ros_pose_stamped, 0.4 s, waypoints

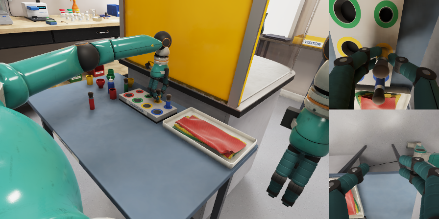R 424 -308 190, -1 0 -100, -100 2 1, 49, tips 0 -34 145, 12 33 147, -12 33 147. L 683 259 58, -3 -1 -100, 100 0 -3, 10, tips 0 14 145, 12 -12 146, -12 -15 147. Base. Camera 79 -309 470, 65 57 -50, 69 -73 7
right_pose: {position: {x: 0.4237, y: -0.3083, z: 0.1903}, orientation: {x: 0.701, y: -0.713, z: -0.002, w: 0.002}}
right_gripper: {position: 0.0493}
right_thumb: {thumb_x: 0.0000, thumb_y: -0.0337, thumb_z: 0.1452}
right_index: {index_x: 0.0115, index_y: 0.0325, index_z: 0.1466}
right_middle: {middle_x: -0.0115, middle_y: 0.0329, middle_z: 0.1467}
left_pose: {position: {x: 0.6827, y: 0.2593, z: 0.0579}, orientation: {x: -0.708, y: -0.706, z: 0.013, w: 0.007}}
left_gripper: {position: 0.0102}
left_thumb: {thumb_x: 0.0000, thumb_y: 0.0139, thumb_z: 0.1448}
left_index: {index_x: 0.0115, index_y: -0.0116, index_z: 0.1462}
left_middle: {middle_x: -0.0115, middle_y: -0.0151, middle_z: 0.1468}
base: {forward: 0.0000, left: 0.0000, turn_left: 0.000}

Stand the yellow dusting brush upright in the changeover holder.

right_pose: {position: {x: 0.4238, y: -0.3080, z: 0.1903}, orientation: {x: 0.701, y: -0.713, z: -0.002, w: 0.002}}
right_gripper: {position: 0.0499}
right_thumb: {thumb_x: 0.0000, thumb_y: -0.0340, thumb_z: 0.1452}
right_index: {index_x: 0.0115, index_y: 0.0329, index_z: 0.1467}
right_middle: {middle_x: -0.0115, middle_y: 0.0335, middle_z: 0.1468}
left_pose: {position: {x: 0.6827, y: 0.2593, z: 0.0584}, orientation: {x: -0.708, y: -0.706, z: 0.014, w: 0.007}}
left_gripper: {position: 0.0106}
left_thumb: {thumb_x: 0.0000, thumb_y: 0.0151, thumb_z: 0.1450}
left_index: {index_x: 0.0115, index_y: -0.0126, index_z: 0.1462}
left_middle: {middle_x: -0.0115, middle_y: -0.0161, middle_z: 0.1468}
base: {forward: 0.0000, left: 0.0001, turn_left: 0.000}
